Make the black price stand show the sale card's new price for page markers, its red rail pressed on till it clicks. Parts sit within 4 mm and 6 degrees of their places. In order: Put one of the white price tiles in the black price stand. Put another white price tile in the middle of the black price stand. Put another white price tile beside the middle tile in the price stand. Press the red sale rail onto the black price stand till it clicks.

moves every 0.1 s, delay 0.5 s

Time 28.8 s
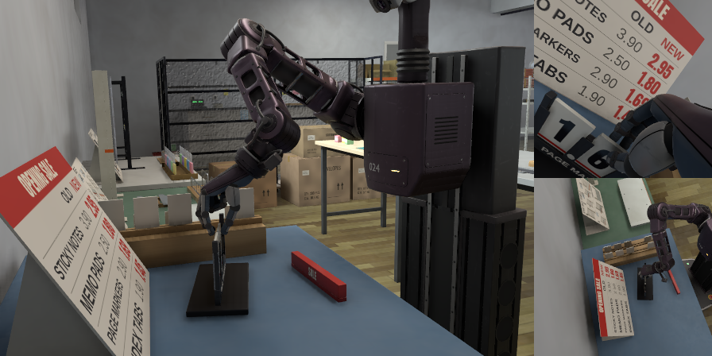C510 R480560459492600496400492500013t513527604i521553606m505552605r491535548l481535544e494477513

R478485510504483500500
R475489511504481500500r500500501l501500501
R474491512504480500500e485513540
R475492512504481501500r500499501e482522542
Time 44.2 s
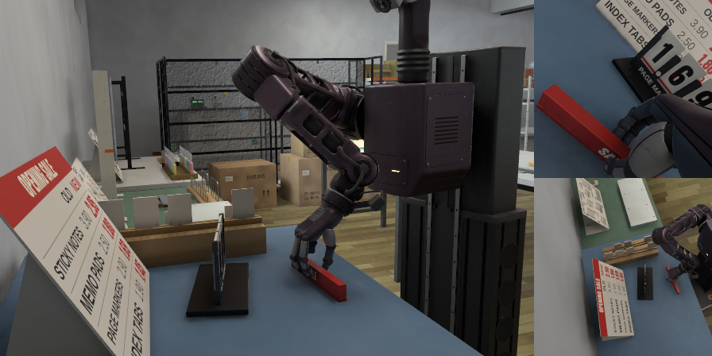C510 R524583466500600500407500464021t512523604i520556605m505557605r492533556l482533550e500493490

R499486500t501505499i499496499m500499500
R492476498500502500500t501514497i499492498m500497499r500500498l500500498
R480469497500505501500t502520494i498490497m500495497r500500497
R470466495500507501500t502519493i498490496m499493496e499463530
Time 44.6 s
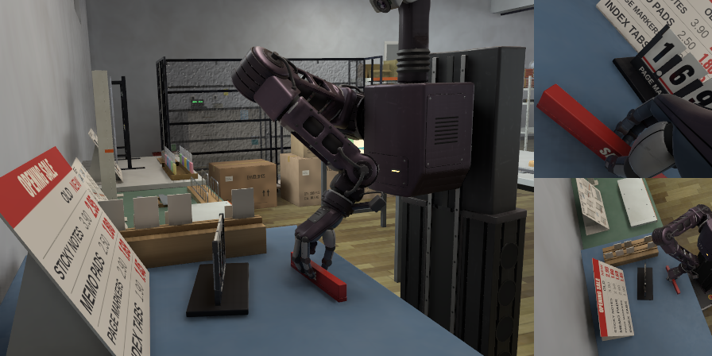C510 R524583466500600500407500464014t512525605i520551606m505552605r492533556l482533550e500493490

R465465495500508501500t502519494i498488496m499491496r500500497l501500498e506459530
R463465494499508502500e505465530
R462467494499509502500r500500498l501500498e500477530
R459469493500509502500t503519493r500500498l500500498e498484528
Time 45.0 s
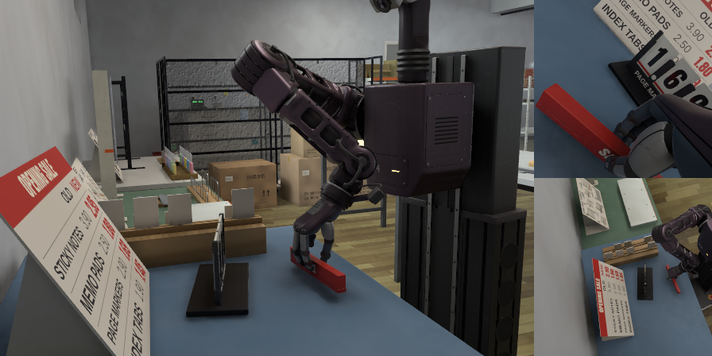C510 R523578466500600500406500465013t513525605i520550606m505551606r492533556l482533550e500489493

R458470493500509502500e498489523
R459472493500509502500i497490496r500500498l500500498e498493518
R460476493500510502500e498496513
R465484494500508502500e497500507
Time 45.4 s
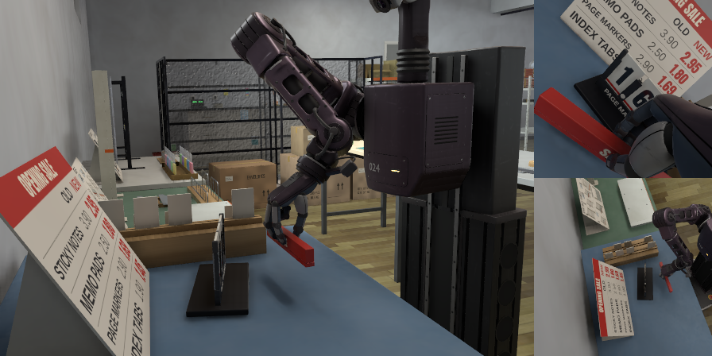C510 R509564464499600500403499475011t512526605i521549606m505550605r492533552l483533547e500474505

R474494496500506501500t504519493i498489496r499501499l500501499e496504501
R485501497500504501500
hold
R500501499
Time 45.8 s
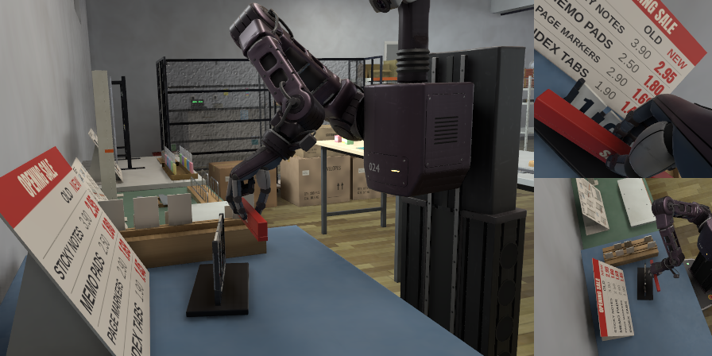C510 R492552461496600500401496488011t512526605i521549606m505550605r492533550l482533545e499469516

Rr500501499l500501499
hold
hold
R501499500
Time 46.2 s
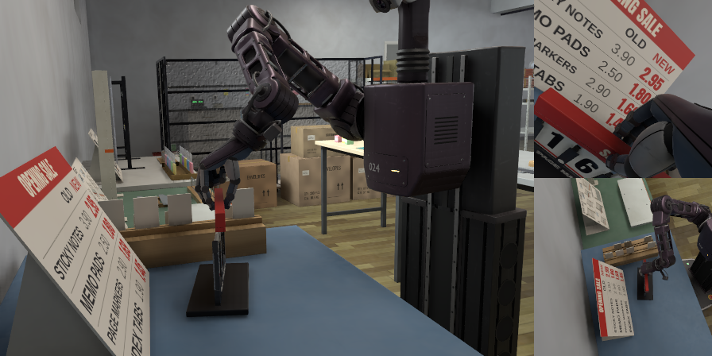C510 R480549459495600500400495498011t512526604i521549606m505550605r492534548l482534544e497470517

R502501500499501500500
R502503501498505500500
R502505501499506500500
R502504500
R502502499500501500500
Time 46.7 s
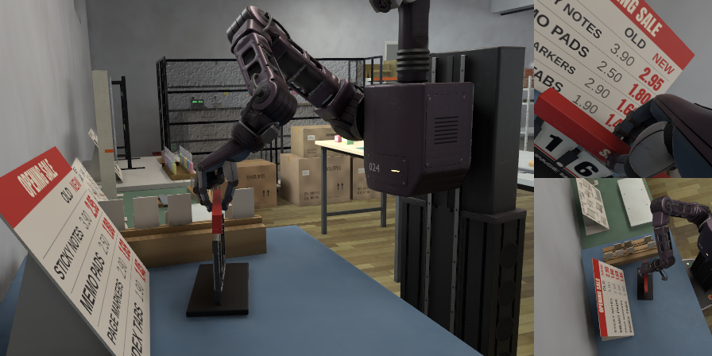C510 R480549459495600500400495498011t512526604i521549606m505550605r492535548l482535543e497470517

hold
R501500500
hold
hold
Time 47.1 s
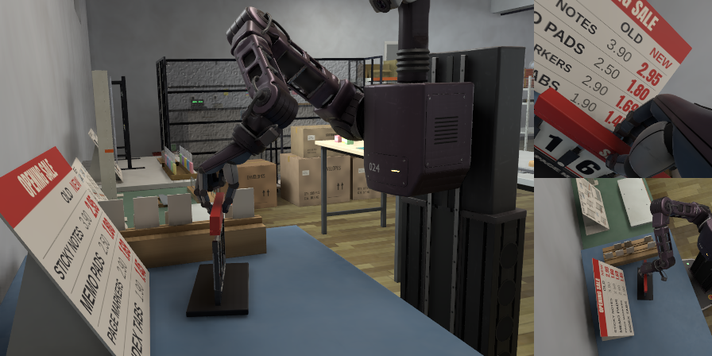C510 R480550459495600499400495503011t512526604i521549606m505550605r492535548l482535543e497471516

hold
R502501499
R502503499
R501504499
R501504500
R501503500
R501503500
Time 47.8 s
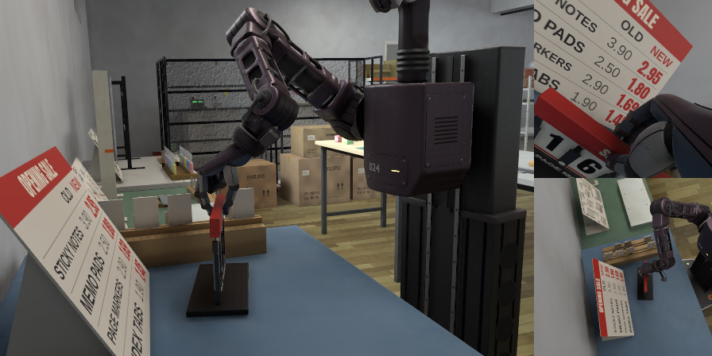C510 R480551459495600499400495504011t512526604i521549606m505550605r492535548l482535543e497472515

R501502499t504519494i497488495r500501499
hold
hold
hold
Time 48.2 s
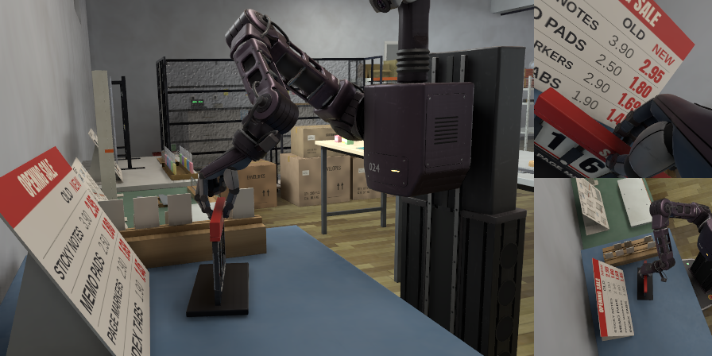C510 R480553459495600499400495504011t512526604i521549606m505550605r492535548l482535543e496472515

R502501500t506531486i497483493m499487493r500500501
R501504500t508543473i495476487m499480488
R501507500t508544470i494475486m499479486
R502507499t508545470i492473485m499477486r500501500
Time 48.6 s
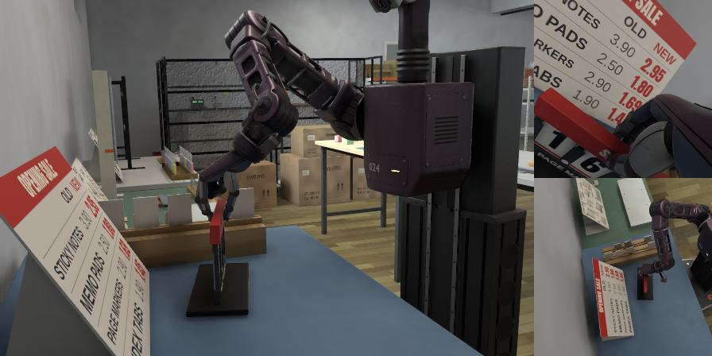C510 R480553459495600499400495504011t512526605i520549606m505550605r492536547l482535543e496473514

R501509500
R501511500t509543471
R501513500t508544470i494474486m498478487
R501514499
hold
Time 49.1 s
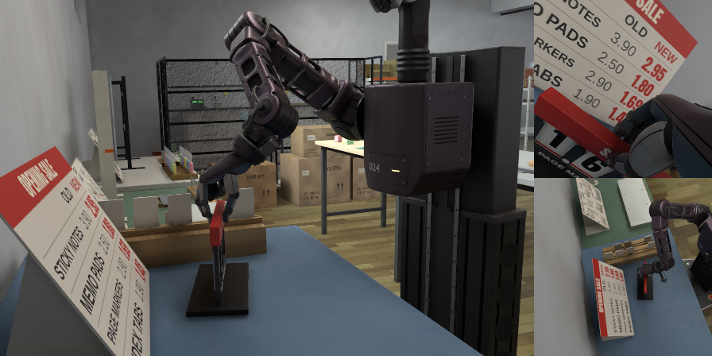C510 R480554459495600498400495504009t512528604i521549606m505550605r492535548l482535543e496474514

hold
R501508499
R501502499
R501499499
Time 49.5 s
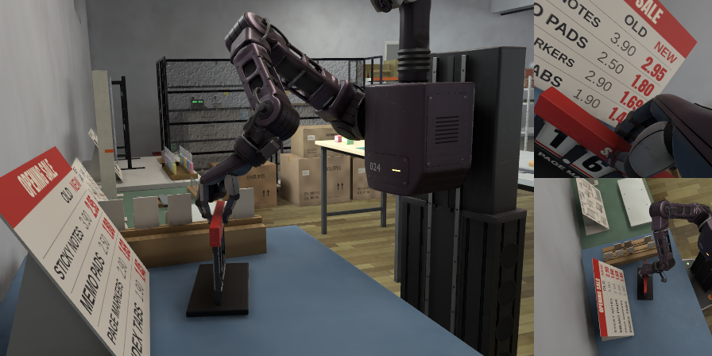C510 R480555459494600498400494504009t512528604i521549606m506550605r492536547l482535543e495474513

R501497499
R501497499
hold
hold
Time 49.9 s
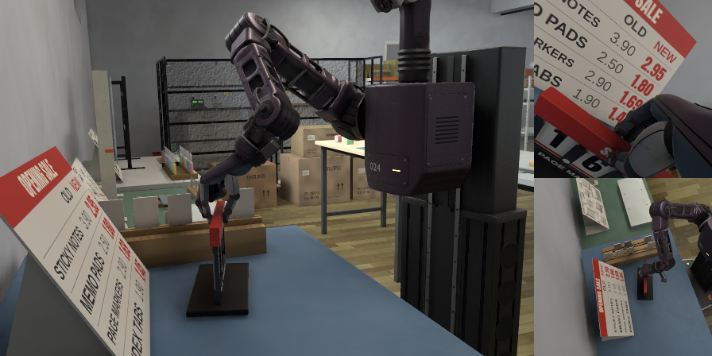C510 R480555459494600498400494504009t512528604i521549606m506550605r492536547l482535543e495474514

R501499499t503525489i496486494m499488494
Rt500501500i500499500m500499500
Rt500498500i500502500m500502500
R502496499t500496500i501504500m500504500
R502489499t500492499i500511499m500510499r500500501l500500501
R502480500t501479499i499522498m499522499l500500503
R505469502t501479500i499523499m499521500r500497504l500499503
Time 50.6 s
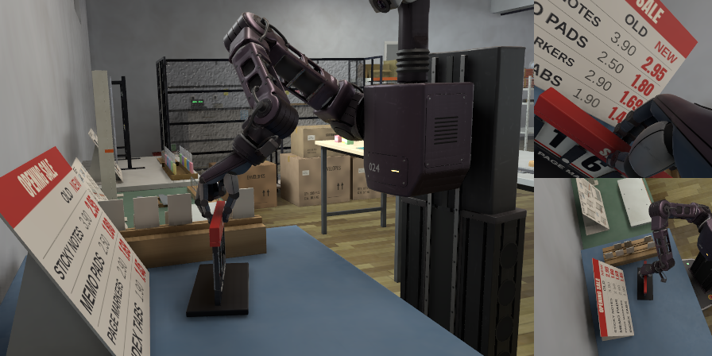C510 R480554459495600499400495504011t512527604i520550606m506551605r492536547l482535543e496474514

R508460503i499515500r500497504l501498505e515477514
R513456503t500494500r500499505l500499503e525469512
R516457503i500501500r500500504l500500502e526470512
R516465503l500500501e520478511
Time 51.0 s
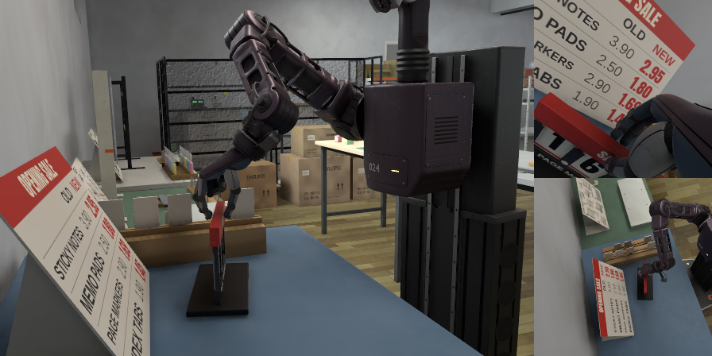C510 R480550459495600499400495504031t512518604i521561606m506562605r492536548l482535544e496472516

R512474503r500500502l500500501e516484508
R506486502e511490504
R503495500
R501500499l501499501
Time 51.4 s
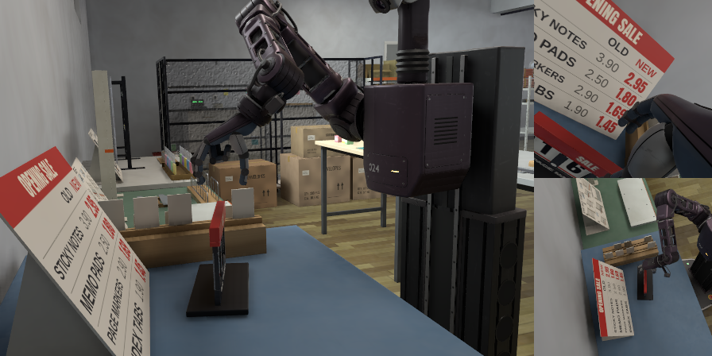C510 R484533460495600498400495504061t513503604i520576606m505576605r492534553l482534548e505461521

hold
hold
hold
hold
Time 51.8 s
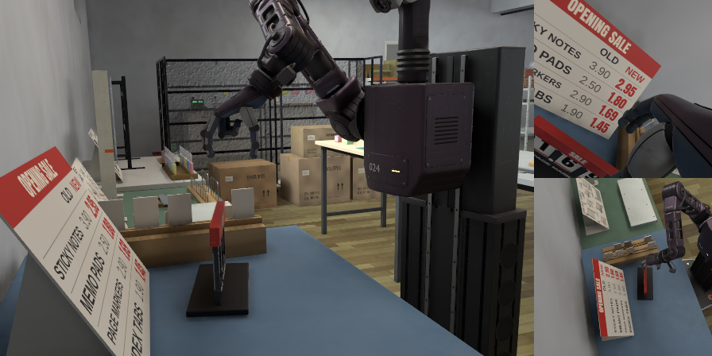C510 R487526461495600499400495504061t513503604i520576605m505576605r492534555l482534549e509457524

hold
hold
hold
hold
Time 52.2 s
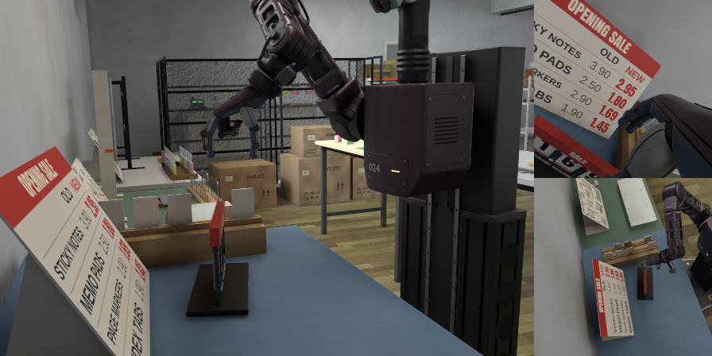C510 R487526461495600499400495504061t513503604i520576605m505576605r492534555l482533550e509457523

hold
hold
hold
hold
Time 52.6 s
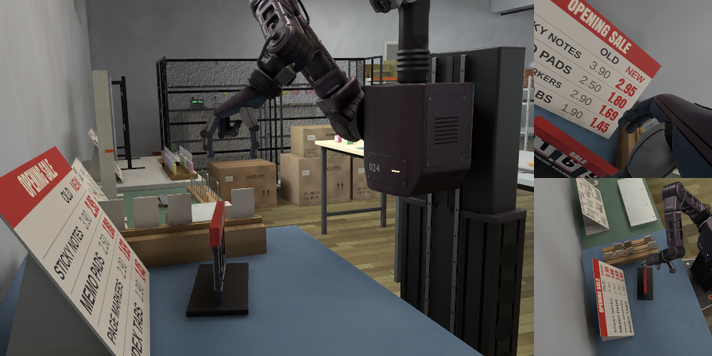C510 R487526461495600499400495504061t513503604i520576605m505576605r492534555l482533550e509457523

done
